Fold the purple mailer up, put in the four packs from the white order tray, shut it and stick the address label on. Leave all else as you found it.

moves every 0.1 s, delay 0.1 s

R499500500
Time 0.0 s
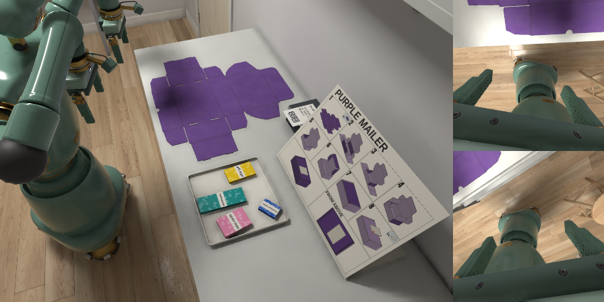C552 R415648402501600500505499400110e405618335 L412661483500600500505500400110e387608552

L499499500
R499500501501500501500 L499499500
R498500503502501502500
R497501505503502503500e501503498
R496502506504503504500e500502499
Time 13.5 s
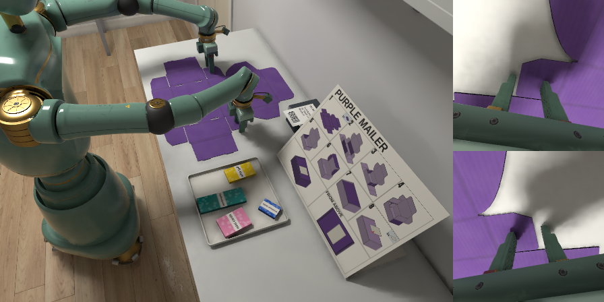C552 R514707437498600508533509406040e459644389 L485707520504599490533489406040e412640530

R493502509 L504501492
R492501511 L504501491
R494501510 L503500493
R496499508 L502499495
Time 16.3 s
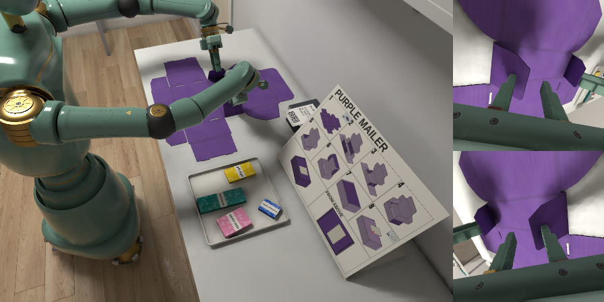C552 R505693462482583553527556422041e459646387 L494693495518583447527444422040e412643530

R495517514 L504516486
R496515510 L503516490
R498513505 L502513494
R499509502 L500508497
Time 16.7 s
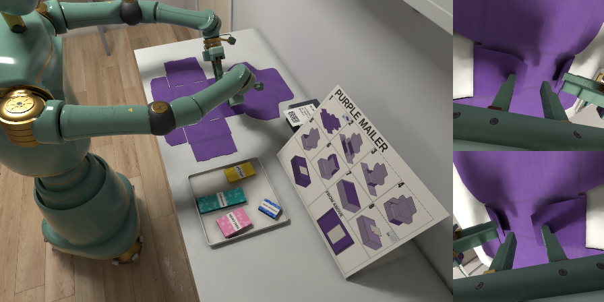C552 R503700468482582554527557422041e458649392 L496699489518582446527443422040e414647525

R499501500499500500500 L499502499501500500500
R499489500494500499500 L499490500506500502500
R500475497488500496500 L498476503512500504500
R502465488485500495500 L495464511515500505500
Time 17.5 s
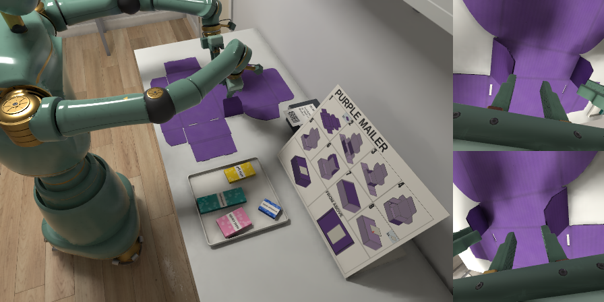C552 R502688462489594534530535411041e459637389 L492687494512594467530465411040e414634527

R463501467494500499500 L450502504505500503500
R464507465494500499500 L451507506505500503500
R467511464494500499500 L452511508505500502500
R468514464494500499500 L452513509505500503500
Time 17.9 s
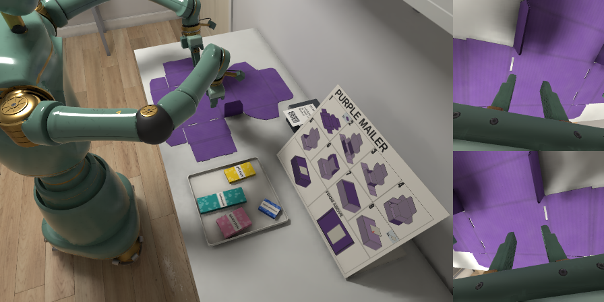C552 R488689448492596525531527409041e460633369 L472688496509596475532473409040e403629543

R468514465494499499500 L453513508505500503500
R468514464494499499500 L453514508505501503500
R469514465494500499500 L454514508505501503500
R478509476 L468509506504500502500
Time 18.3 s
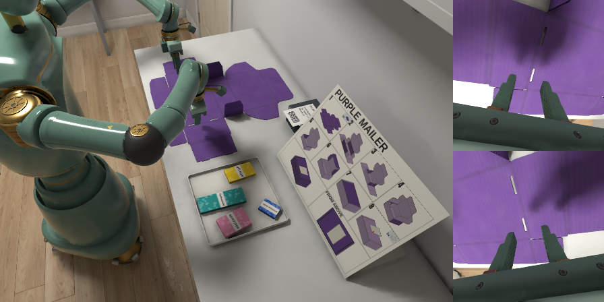C552 R475695433495598517532518407041e457633354 L452694499507598483532481407040e392627553

R490504490 L486504503
hold
hold
hold
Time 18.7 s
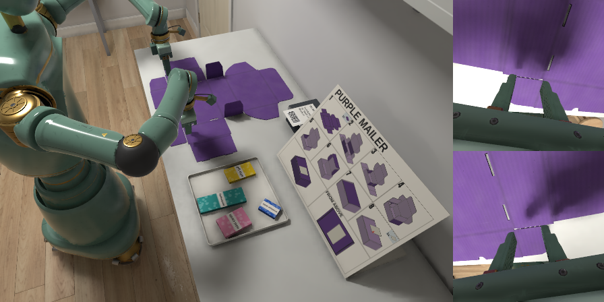C552 R469697427496599515532515406041e455633349 L444697501506599486532485407040e388627556

hold
L499499499
L498499499
hold
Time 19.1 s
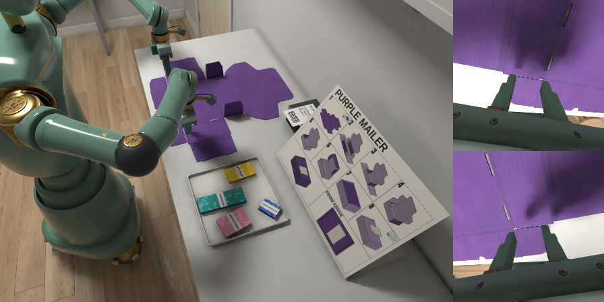C552 R469697427495599514532515406041e455633349 L444697501505599486532485407040e388627556

hold
hold
R491504493499500500500 L489505501501500501500
R484509486497500499500 L478510501502500501500
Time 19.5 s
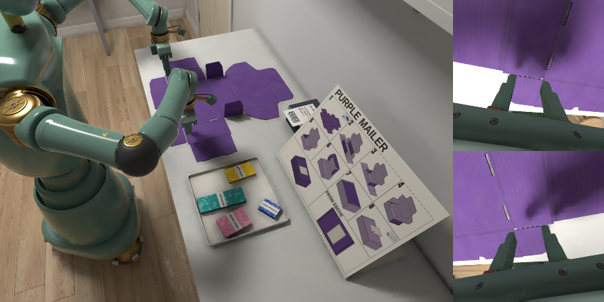C552 R469697427495599514532515406041e455633349 L443697501505599486532485407040e388627556

R480511483497500499500 L473511500503500501500
R482512484497500499500 L476511500
R489514489 L485514501502500501500
R496516496 L494516501
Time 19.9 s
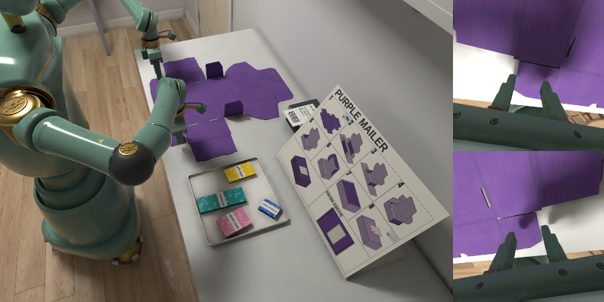C552 R461703420497599510532511406041e453635344 L433702501504599490533489406040e384628559

R499514500 L499514500
R499510500 L500510500
R499504500
L499502500
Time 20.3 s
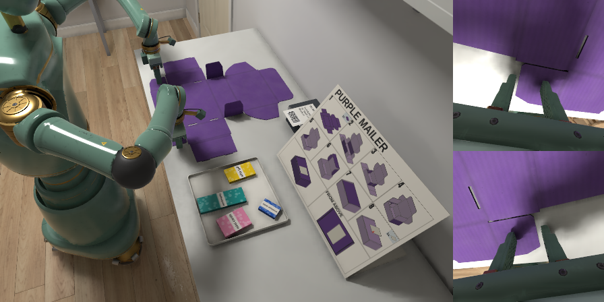C552 R461708420497599510532511406040e453638344 L433707501503599490533490406040e385631559

hold
hold
R498501504 L500501496
R496501508 L502501492
R496501509 L503500491
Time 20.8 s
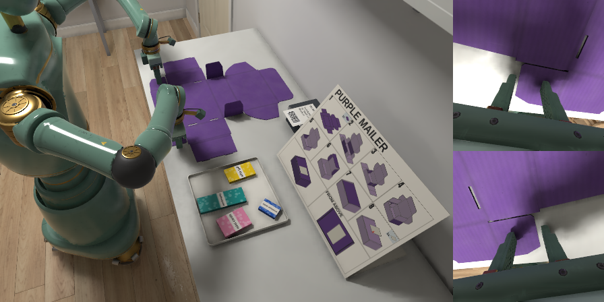C552 R461708420497599510532510406041e453637345 L433707501503600491533491406040e385631558

R497501507 L503500492
R498499506 L502498493
R498496506 L501496494
R498489506503500501500 L501488494496501498500
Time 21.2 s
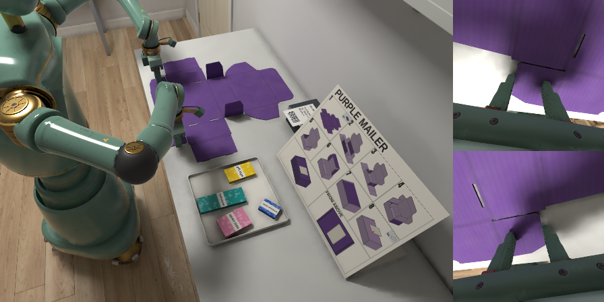C552 R460708421497600508532508406044e454637347 L433707500502600492533492406043e387631557

R496481507504500501507 L501481493
R495478509505500502500 L502478490495500498507
R495479510505500502500 L503480489
R498485502505500502500 L500485497495500499500
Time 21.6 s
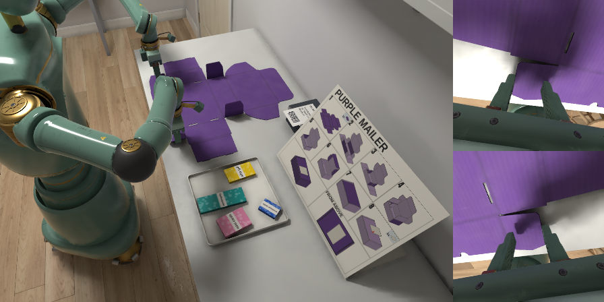C552 R460702422497600509532510406043e454634346 L433702499504600491532490406043e386627558

R504494490503499501500 L496493510497500499500
R505512485504500501500 L494512514496500499500
R504527487504500501500 L495528512496500499500
R501523497505500502500 L499524503495500498500
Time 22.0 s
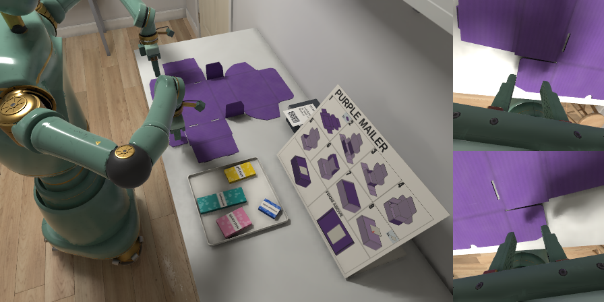C552 R461700420495599516532517407041e451635341 L433699501505599484532483407040e381629561

R498508508507500502500 L503508492493500497500
R496492511510500502500 L503492489491500496500
R496482510512500504500 L502483490488500496500
R495475512515500506500 L503476487484500495500
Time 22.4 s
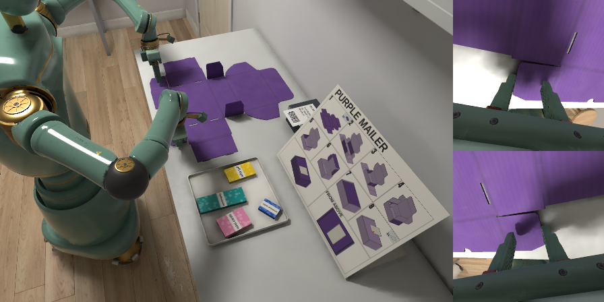C552 R461705421491596526532527409042e449640338 L433704500509596475531473409042e377634563

R493473515518500506500 L504473484482500494500
R492476520516500505500 L506476479484500495500e492500503
R492479521512500504500 L508480478489500496500
R491486526507500503500 L509487474493500497500
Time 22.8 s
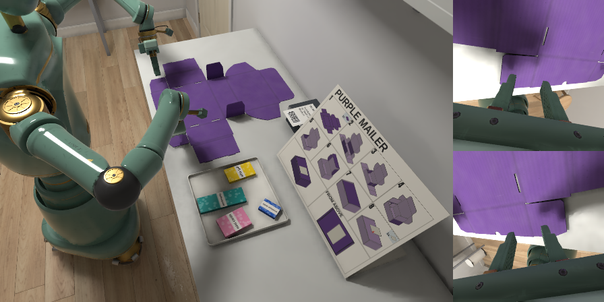C552 R458695427484588545529548417041e446640333 L435694494515588455529452417040e371635566

R490494528504500502500 L509494471496500499500
R490500529503500501500 L510500471497500499500
R490505528 L509504472497500499500
R490510525502500500500e510504519 L507510474497500499500
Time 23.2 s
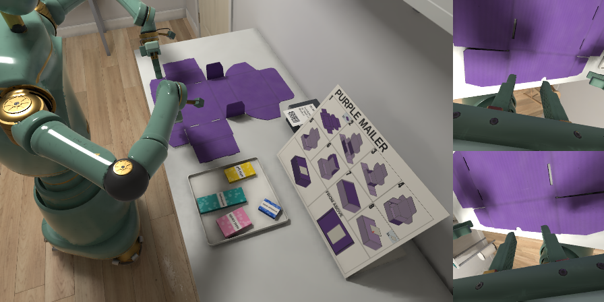C552 R454691439482584552527555421041e450641339 L439691482517584448527446421040e379635562

R491514522503500500500 L507514477498500499500
R494516518 L506517482
R496516513 L504516487
R497510507 L502510493
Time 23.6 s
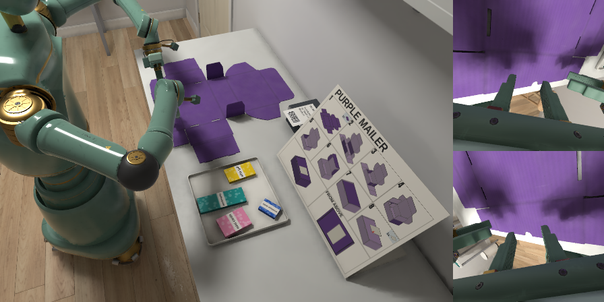C552 R451697448481582554527557423041e454644347 L442696473518582446527443422040e387639558

L500503498
hold
hold
R499506502 L500506498
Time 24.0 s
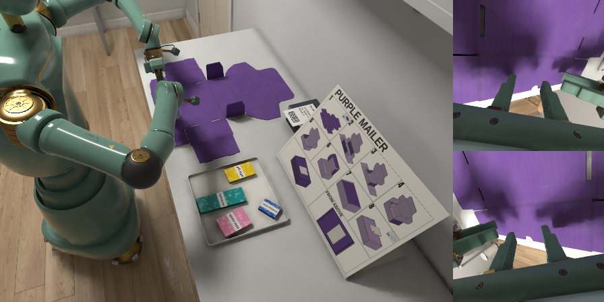C552 R450700450481582554527557423041e454646349 L443699471518582446527443422040e389640556

R499511503 L501511497
R499508502 L501508497
R499500501499500500500 L500500499501500500500
R499486499494500498500 L499485501506500501500
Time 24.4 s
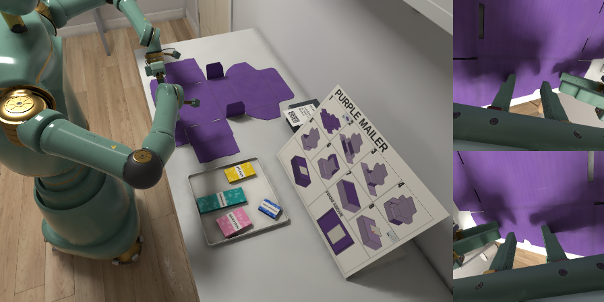C552 R450703451481582554527557423041e454647350 L444702470518582446527443422040e390642556

R500473496488500496500 L498472503512500504500
R503465488485500495500 L495465511515500505500
R504466481485499495500 L494466518515500505500
R500476481489492495500 L502477513512500504500
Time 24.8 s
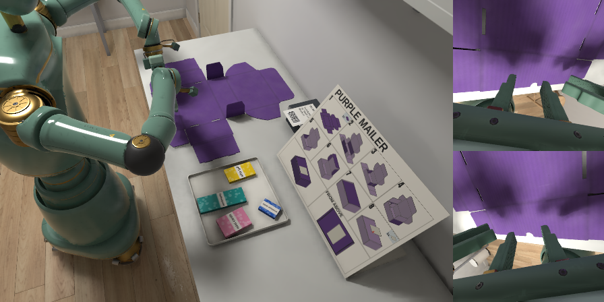C552 R451693449486590542529544415041e456637354 L443692472514590458529456415040e393631553

R496488486494485495500 L513489502508500503500
R494494489497481495500 L519496496507500503500
R493495489498481495500 L520498496506500502500
R492495488498481496500 L518499496506500502500
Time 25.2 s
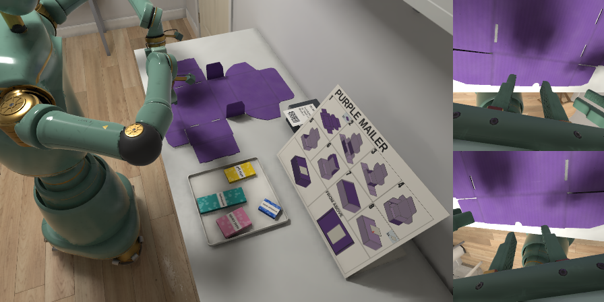C552 R451687443487594531544533417041e456630354 L446686475510595470531468410040e397622547

R492497488498481496460 L517502496506500502540
R493499488498481495500 L518505496506500501540
R493500488497481495500 L517508496506500501540
R492501488497481496500 L515510496506500502534
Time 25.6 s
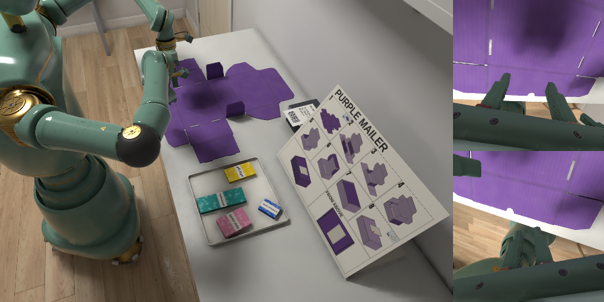C552 R447685437486596523571526434002e456629352 L455687473507598480532479408072e405621539

R492502488498482496500 L513512496506500502500
R493502488498482495500 L511514497506500501500
R493502488498481495500 L509516498506500501500
R493504489497481496500 L505517499505500501500
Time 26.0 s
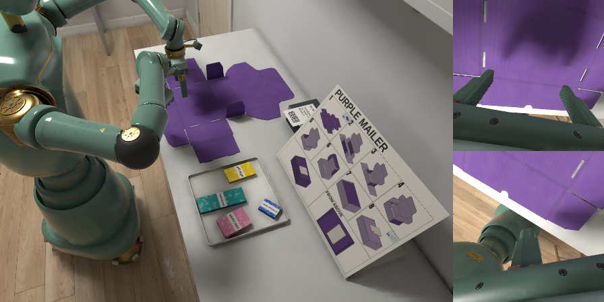C552 R444686432487598516588519456000e455630351 L461693471503599489532488406106e411622530

R494507489497482496500 L502518499506500501500
R495509492498482495500 L500519499506500502500
R496511494498481495500 L500518500506500502500
R498512497498481495500 L499511500
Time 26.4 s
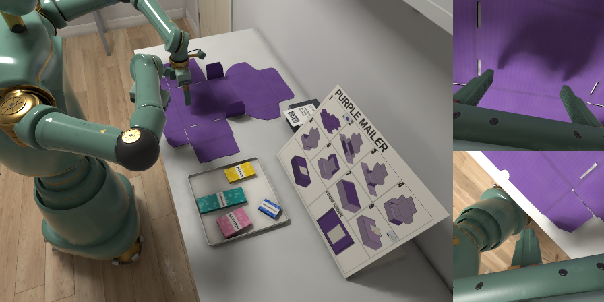C552 R442689428490599509598512481000e455631351 L462701471501600497532497405106e414626524

R498513499498482496500
R499513499498482496500 L499499500
R499513500498481495500
R500514500498481495500
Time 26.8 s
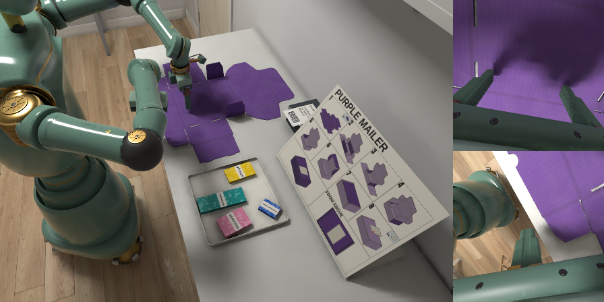C552 R441694427494600504599505509000e456635354 L462704471500600500532500405106e415627522

R499513500498483495500
R499507500499490497500
R500502500499496499500
hold
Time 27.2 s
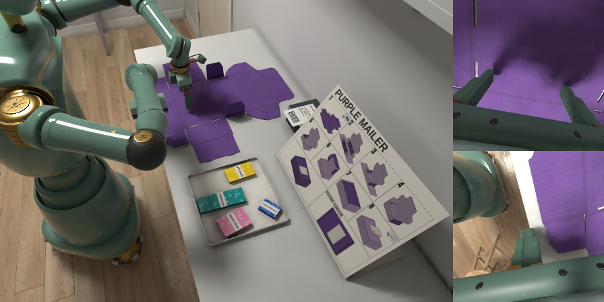C552 R441699427500600500595500532000e457638356 L462704471500600500532500405106e415627522

R499499500
R500499499501502500500 L499498500
R503499498501508501500 L499492500499499499500e498492502
R507500497501515502500 L499485501498499499500
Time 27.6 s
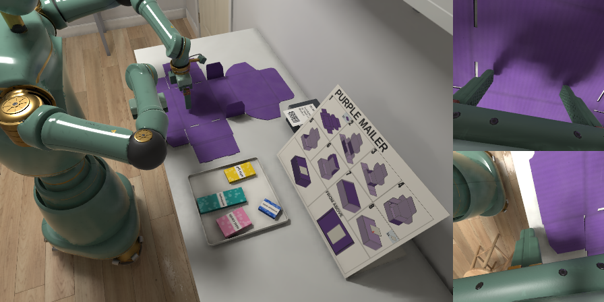C552 R442699427500600500595500532000e457638356 L462703471500600500532500405106e415627522

R509500496501518502500 L495484505498500499500
R509500495501519503500 L489489509498500500500
R509499495501519503500 L487494513497500499500
R510499496501519502540 L486498514497500499460
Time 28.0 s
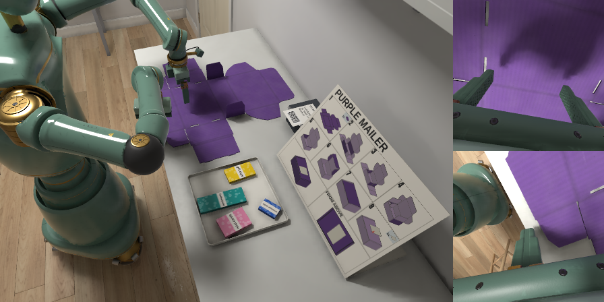C552 R445700425497600502600503508000e456638353 L460698473501600497533497406106e412623526

R509499496501519502500 L486499513498500500460
R509499495501518503500 L485500513498499500460
R510500495501518503500 L485500514498499499500
R510500496501519502500 L486500514498500499500
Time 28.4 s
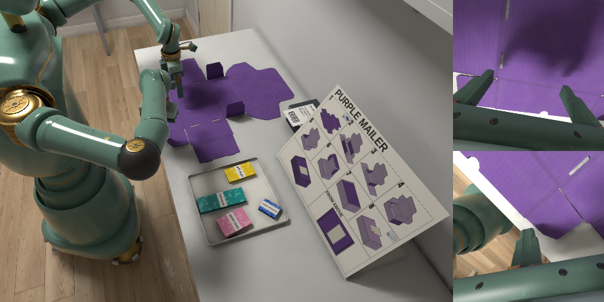C552 R449699423494600505598507480000e455637349 L454698479502600493533493406106e407622535

R509499496501519502500 L486500514498500500500
R509499496502519503500 L485501513497500500460
R509500496501518503500 L485501513497500499474
R509500496501518503500 L485501514498500499500
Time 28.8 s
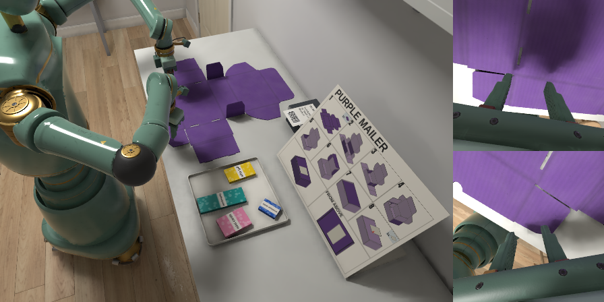C552 R454700421492599509588511453040e453637345 L448698485504599489533489406046e401623544

R509499495501519502500 L485500514498500500500
R509499495501519502500 L486500513498500500500
R509500495501518502500 L486500513498500499500
R509500496501518503500 L485501514498499499500
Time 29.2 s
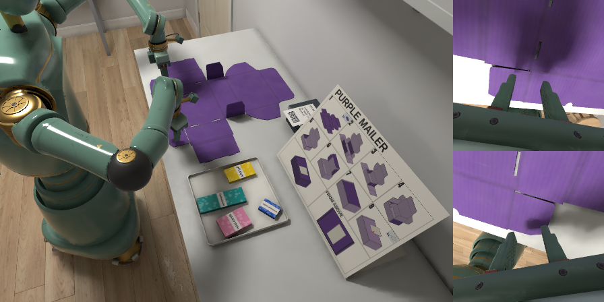C552 R458700420492599513571515431040e451636341 L442698491505599486533485407040e393624551

R509500496501519503500 L485500514497499500500
R510499495501519502500 L486500513497500500500
R510499495502518502500 L486500513498500499500
R509501496502517502500 L486502512498500499500
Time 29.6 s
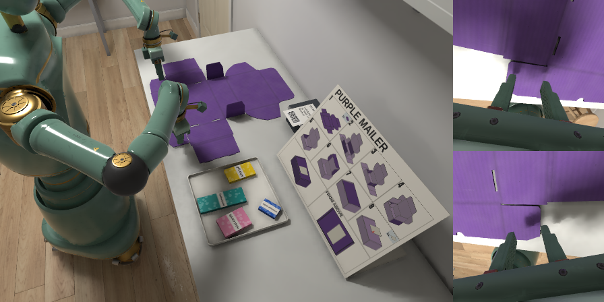C552 R462700418492598517548519415040e450636338 L436698497506598482534481408040e385625558

R505508498502511502500 L491508508498500500500
R501514500 L497515502498500500500
R499515501502500501500 L500516499498500500500
R499512502 L501512498498500499500
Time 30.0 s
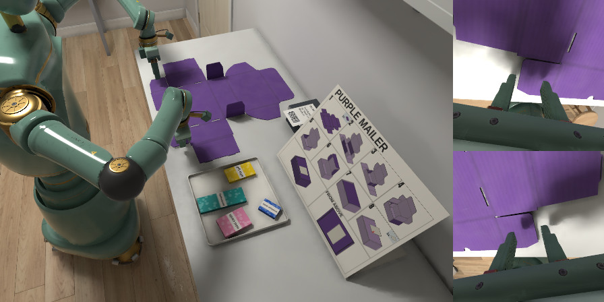C552 R464703417492598521533522408040e448638337 L432702500507598479534478408040e379629562

R499506501502500500500
hold
L499500500
hold
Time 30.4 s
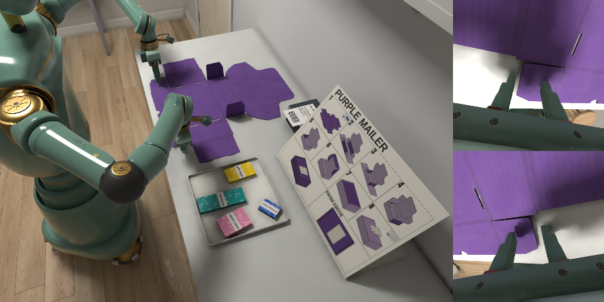C552 R464706417492597523533524409040e448640336 L433705500508597477533476409040e379631562

hold
hold
R496500503 L501500498
R493501506 L502500496
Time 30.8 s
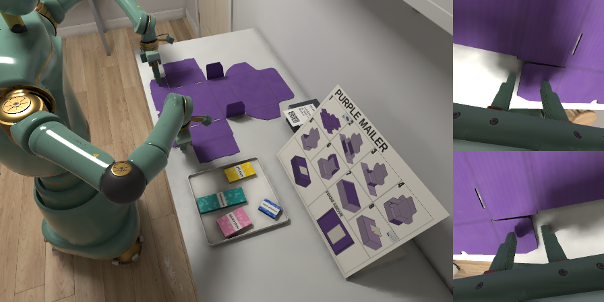C552 R464706417492597523533524409040e448640336 L433705500508597477533476409040e379631562

R494500507 L502500495499500500500
R497499506502500501500 L502499495498500499500
R498499504503500501500 L502499495497500498500
R498497504505500502500 L501497495495500498500
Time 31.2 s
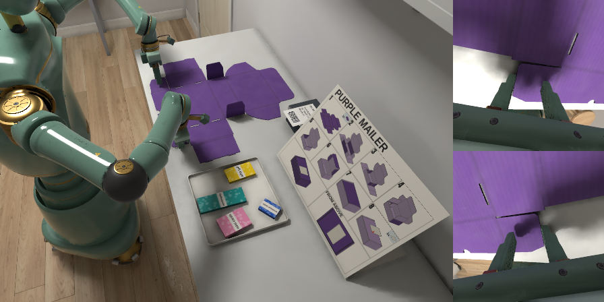C552 R462707420491597524533526409041e449641338 L434706498509597476533475409042e381632561

R497494505506500502500 L501494495494500498500
R497490505508500502500 L501491494493500497500
R496486506509500503500 L501486493491500497500
R496483508510500504500 L502483491489500496500
